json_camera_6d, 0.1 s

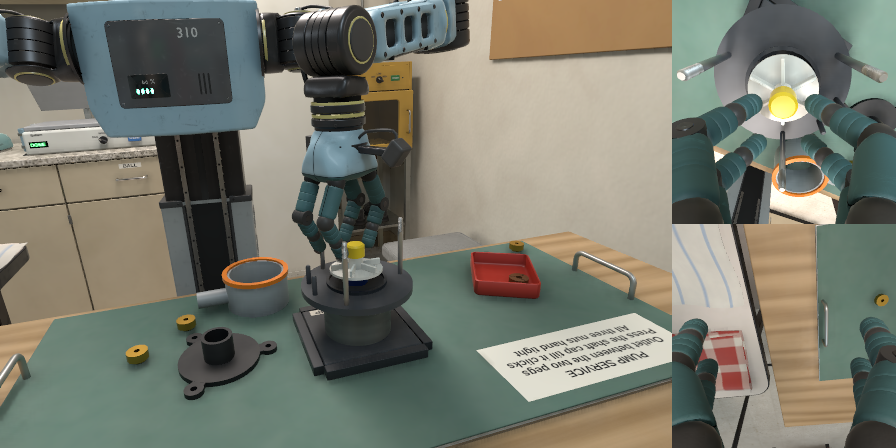R -456 -46 432, 4 94 33, 98 -10 15, 112, tips 19 -66 131, 19 66 131, -19 66 131, -19 -66 131. L 9 19 523, 4 95 32, -69 26 -68, 31, tips 19 23 131, 19 -24 131, -19 -22 131, -19 22 131. Base. Camera 322, -4 -94 -33
{"right": {"position": [-0.456, -0.046, 0.432], "rotation": [-0.172, -0.318, 0.932, 0.984, -0.095, 0.149], "gripper": 0.112, "thumb": [0.019, -0.066, 0.131], "index": [0.019, 0.066, 0.131], "middle": [-0.019, 0.066, 0.131], "ring": [-0.019, -0.066, 0.131]}, "left": {"position": [0.009, 0.019, 0.523], "rotation": [0.725, 0.192, -0.661, -0.687, 0.264, -0.677], "gripper": 0.031, "thumb": [0.019, 0.023, 0.131], "index": [0.019, -0.024, 0.131], "middle": [-0.019, -0.022, 0.131], "ring": [-0.019, 0.022, 0.131]}, "base": [0.000, 0.000, 0.000]}

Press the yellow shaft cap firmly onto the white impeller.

{"right": {"position": [-0.455, -0.046, 0.432], "rotation": [-0.172, -0.318, 0.932, 0.984, -0.094, 0.149], "gripper": 0.112, "thumb": [0.019, -0.066, 0.131], "index": [0.019, 0.066, 0.131], "middle": [-0.019, 0.066, 0.131], "ring": [-0.019, -0.066, 0.131]}, "left": {"position": [0.009, 0.004, 0.518], "rotation": [0.725, 0.193, -0.661, -0.687, 0.264, -0.677], "gripper": 0.025, "thumb": [0.019, 0.019, 0.131], "index": [0.019, -0.019, 0.131], "middle": [-0.019, -0.018, 0.131], "ring": [-0.019, 0.017, 0.131]}, "base": [0.000, 0.000, 0.000]}
